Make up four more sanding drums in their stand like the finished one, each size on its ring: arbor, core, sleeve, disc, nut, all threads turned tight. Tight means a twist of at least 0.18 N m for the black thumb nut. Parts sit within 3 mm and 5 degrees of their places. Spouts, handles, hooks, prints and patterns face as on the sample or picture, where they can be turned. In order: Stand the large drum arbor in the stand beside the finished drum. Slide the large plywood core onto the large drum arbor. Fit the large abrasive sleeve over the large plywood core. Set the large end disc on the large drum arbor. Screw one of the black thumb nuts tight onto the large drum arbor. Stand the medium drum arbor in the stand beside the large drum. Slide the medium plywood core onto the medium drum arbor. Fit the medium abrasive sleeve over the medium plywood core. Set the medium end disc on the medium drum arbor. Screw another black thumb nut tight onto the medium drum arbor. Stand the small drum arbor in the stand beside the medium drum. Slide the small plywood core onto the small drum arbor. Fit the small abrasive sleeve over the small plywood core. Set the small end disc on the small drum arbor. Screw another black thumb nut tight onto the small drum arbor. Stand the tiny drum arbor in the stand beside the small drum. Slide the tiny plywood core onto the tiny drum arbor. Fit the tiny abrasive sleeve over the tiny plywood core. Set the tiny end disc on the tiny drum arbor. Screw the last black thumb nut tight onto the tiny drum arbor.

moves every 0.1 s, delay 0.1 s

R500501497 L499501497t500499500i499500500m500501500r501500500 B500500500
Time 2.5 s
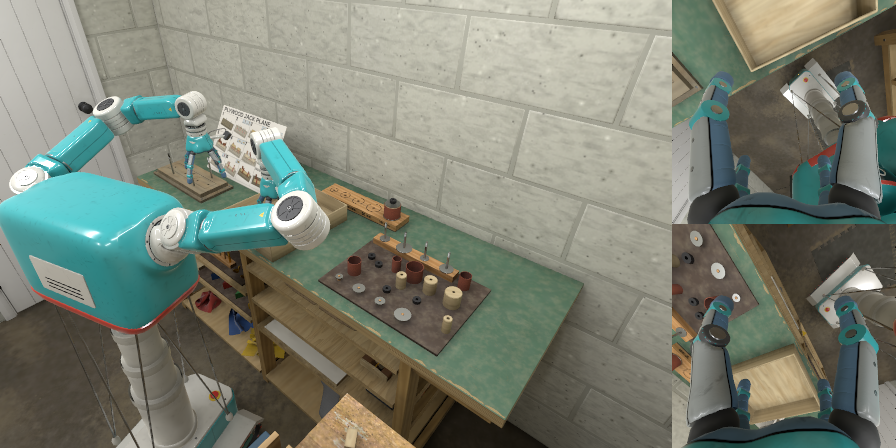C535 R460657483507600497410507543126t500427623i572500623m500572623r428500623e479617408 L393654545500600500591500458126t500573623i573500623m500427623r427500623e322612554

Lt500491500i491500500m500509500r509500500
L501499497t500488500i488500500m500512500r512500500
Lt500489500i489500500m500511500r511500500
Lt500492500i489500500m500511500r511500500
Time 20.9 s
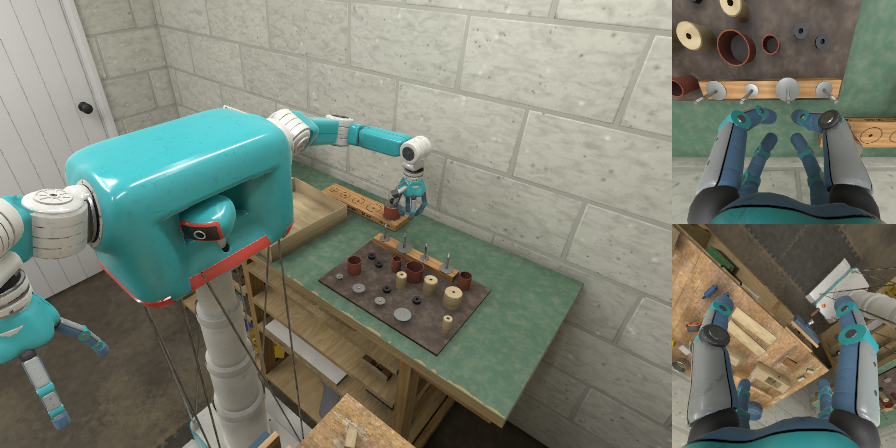C535 R407611325495600493568509573126t500427623i572500623m500572623r428500623e335573326 L556679520500600500400500495027t500520624i520500623m500480623r480500623e497627563

hold
hold
hold
hold
L499500497
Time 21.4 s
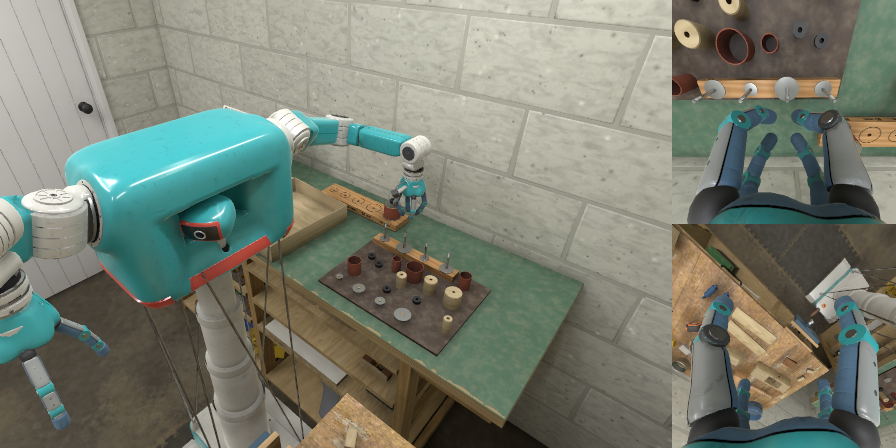C535 R407611325495600493568509573126t500427623i572500623m500572623r428500623e335573326 L556679521500600500400500495027t500520624i520500623m500480623r480500623e497627563

hold
L499499498
hold
hold
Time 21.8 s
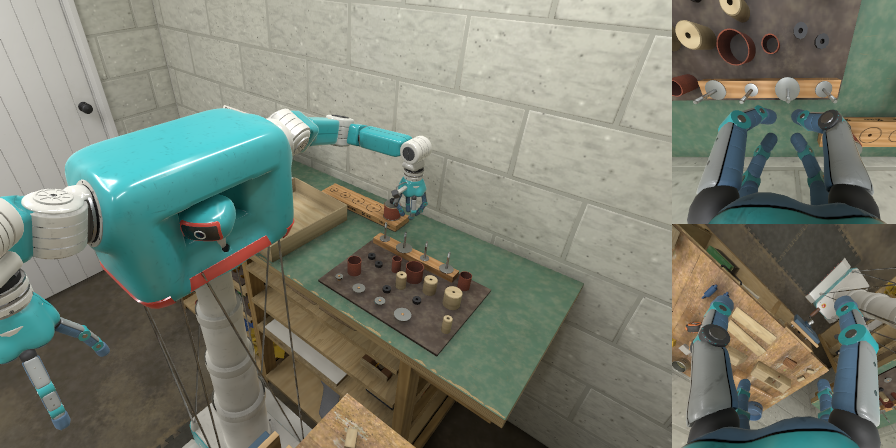C535 R407611325495600493568509573126t500427623i572500623m500572623r428500623e335573326 L556679520500600500400500495027t500520624i520500623m500480623r480500623e497627563

L498510499
L497522500
L497534501
L497541502
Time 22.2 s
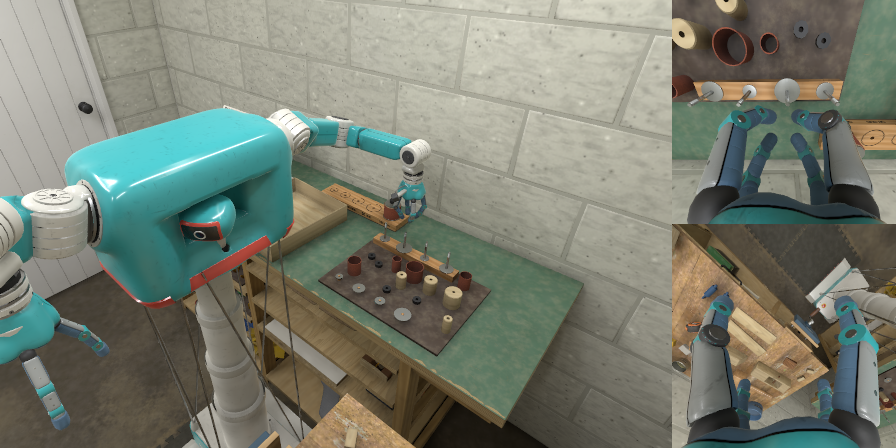C535 R407611325495600493568509573126t500427623i572500623m500572623r428500623e335573326 L556683520500600500400500495027t500520624i520500623m500480623r480500623e496629562

L497542501
L497538500
L498529499
L499520499
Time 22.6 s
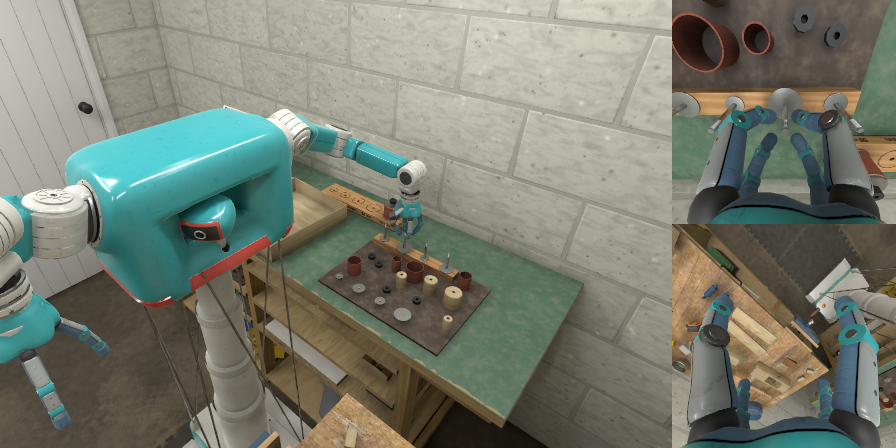C535 R407611325495600493568509573126t500427623i572500623m500572623r428500623e335573326 L555701521500600500400500495027t500520624i520500623m500480623r480500623e494636560

L499512499
L498507499
L499503498
L499502499
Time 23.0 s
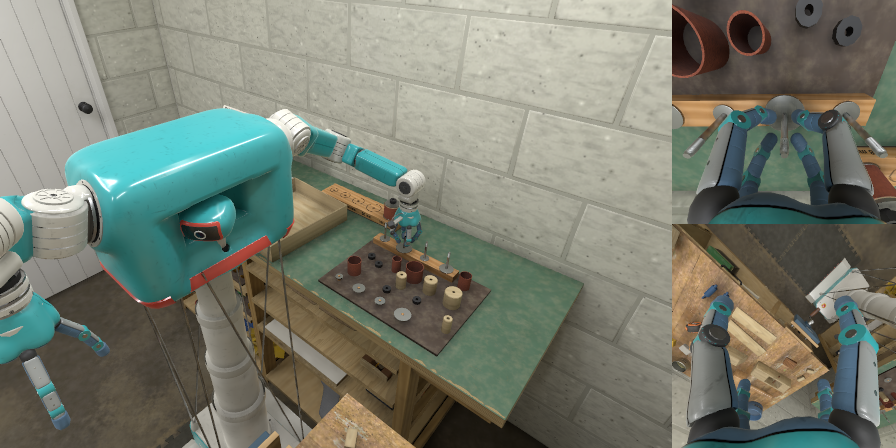C535 R407611325495600493568509573126t500427623i572500623m500572623r428500623e335573326 L555707521500600500400500495027t500520624i520500623m500480623r480500623e494639559

hold
L498500499501500501500
hold
hold
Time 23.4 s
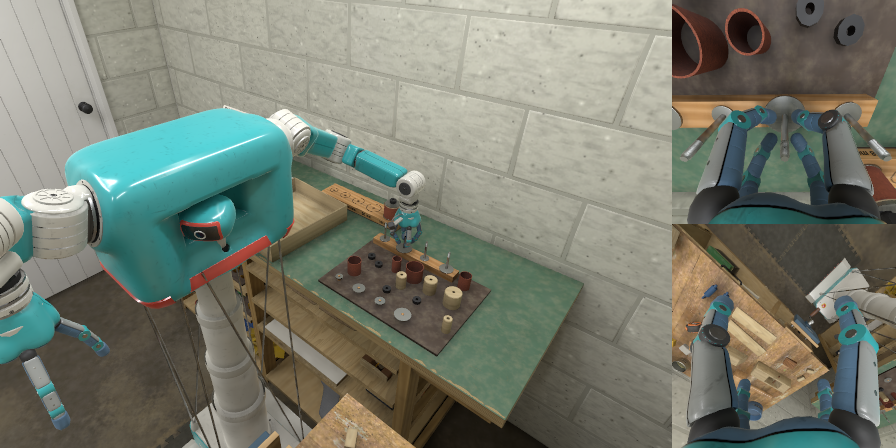C535 R407611325495600493568509573126t500427623i572500623m500572623r428500623e335573326 L555708521500600500400500495027t500520624i520500623m500480623r480500623e494640558

L498501499
L497501499
hold
hold
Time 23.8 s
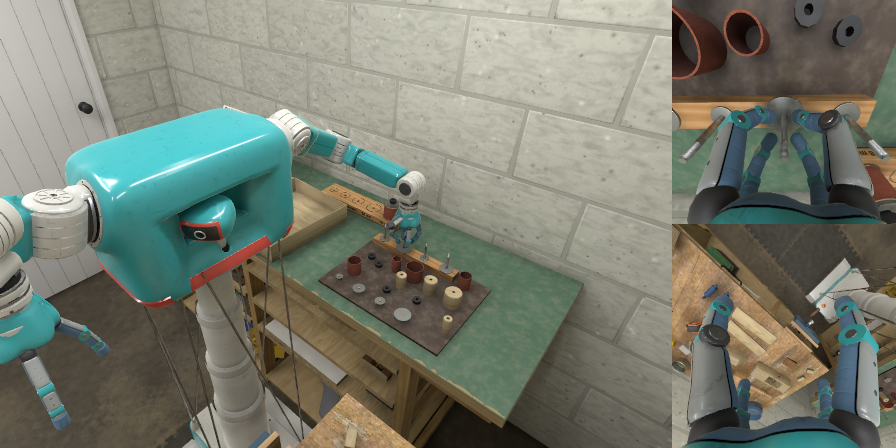C535 R407611325495600493568509573126t500427623i572500623m500572623r428500623e335573326 L555708521499600501400499495027t500520624i520500623m500480623r480500623e494640558

hold
Lt500494499i496500500m500504500r504500500
hold
Lt500494500i495500500m500505500r505500500
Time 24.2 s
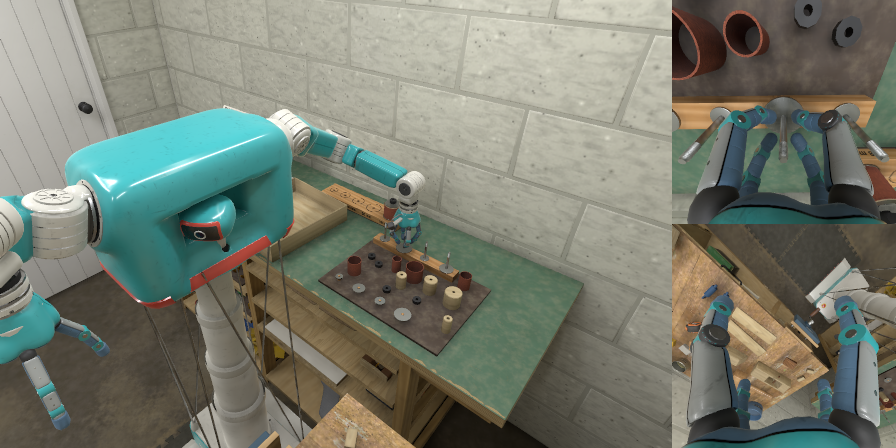C535 R407611325495600493568509573126t500427623i572500623m500572623r428500623e335573326 L555708521499600501400499495026t500519623i520500623m500480623r480500623e494640558

Lt500496500i495500500m500505500r505500500
Lt500496500i495500500m500505500r505500500
Lt500495500i495500500m500505500r505500500
Lt500496500i495500500m500505500r505500500
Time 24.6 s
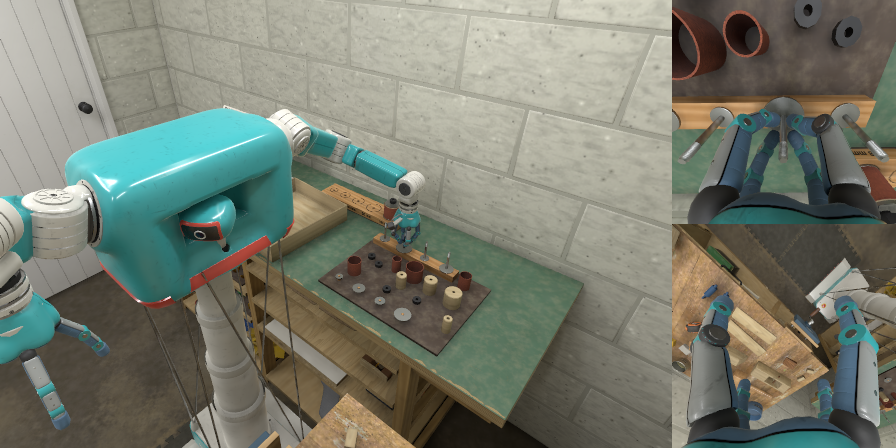C535 R407611325495600493568509573126t500427623i572500623m500572623r428500623e335573326 L554708521499600500400499495013t500512623i514500623m500486623r486500623e494640558

Lt500496500i495500500m500505500r505500500
Lt500495500i495500500m500505500r505500500
Lt500499500i494500500m500501500r506500500
Lt500498499i497500498m500504498r503500498
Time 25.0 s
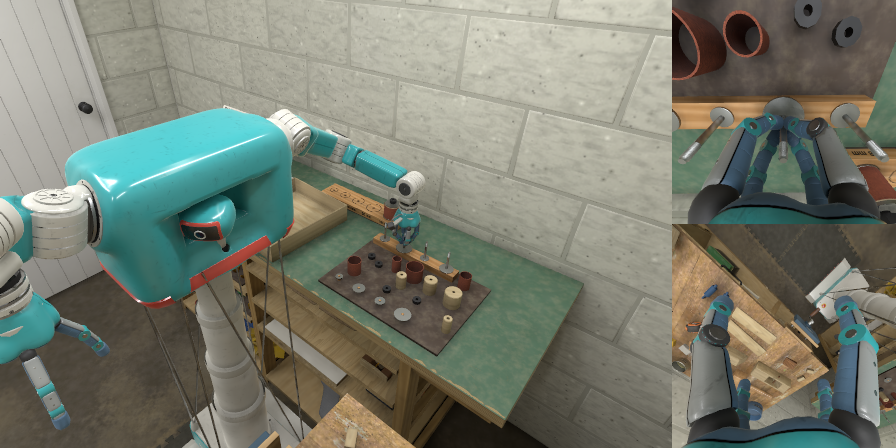C535 R407611325495600493568509573126t500427623i572500623m500572623r428500623e335573326 L554708521499600500400499495006t500509623i510500624m500490624r490500624e494640558

Lt500495497i492500495m500510495r508500495
Lt500493495i490500493m500512493r510500493
Lt500493496m500511494
L499493498i491500495r509500495
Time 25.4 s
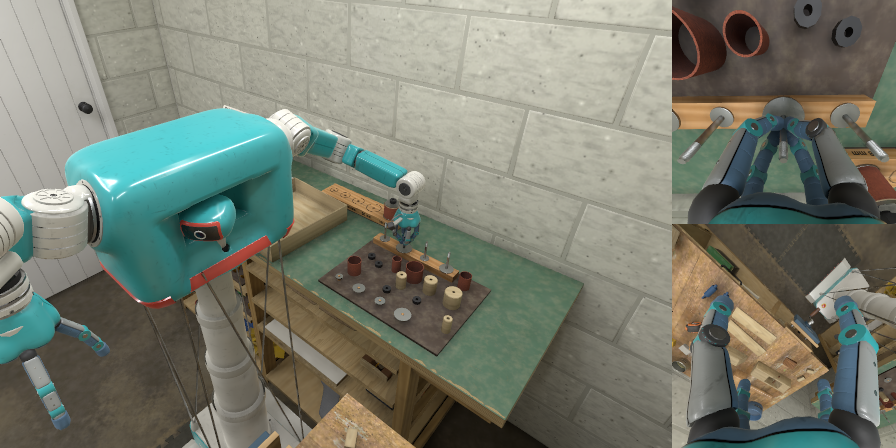C535 R407611325495600493568509573126t500427623i572500623m500572623r428500623e335573326 L554708521499600501400499495004t500508623i509500623m500491624r492500623e494640558

L498482498t500494497m500509495
L497471503
L494463512
L490464524
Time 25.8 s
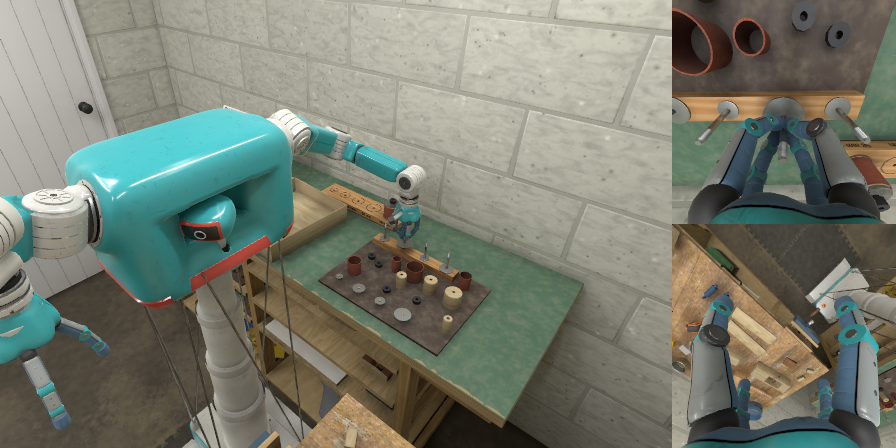C535 R407611325495600493568509573126t500427623i572500623m500572623r428500623e335573326 L554701522500600501400500495003t500508623i508500623m500491623r492500623e494636560

L486473536
L484482544
L483489547
L483494549
